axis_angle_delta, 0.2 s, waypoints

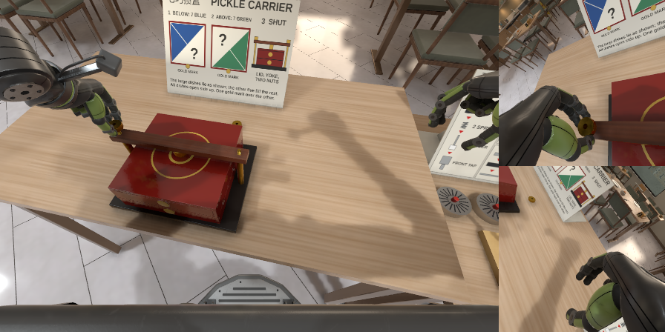R 369 -367 218, 0 -1 -100, 93 38 0, 47, tips 15 16 124, 24 78 125, 6 78 125, -10 40 66, -21 39 59. L 438 298 164, -1 -2 -100, -95 -31 1, 20, tips 16 -28 124, 25 -65 126, 6 -60 125, -10 -43 56, -22 -42 51. Base. Head 0 55. Camera 93 0 504, 57 0 -82, 0 -100 0

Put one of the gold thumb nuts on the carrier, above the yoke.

right position: 0.0 0.0 0.0; rotation: 0.41 -0.01 -0.91 0.7; gripper: 4.8; thumb: 0.0 0.0 0.0; index: 0.0 0.0 0.0; middle: 0.0 0.0 0.0; ring: 0.0 0.0 0.0; little: 0.0 0.0 -0.1
left position: 0.0 0.1 -0.3; gripper: 0.5; thumb: 0.2 -1.4 -0.4; index: -0.2 0.9 -0.2; middle: 0.1 0.5 -0.2; ring: 0.0 0.1 0.0; little: 0.1 0.0 0.0
base: 0.0 0.0 0.0
head: -0.1 -0.4
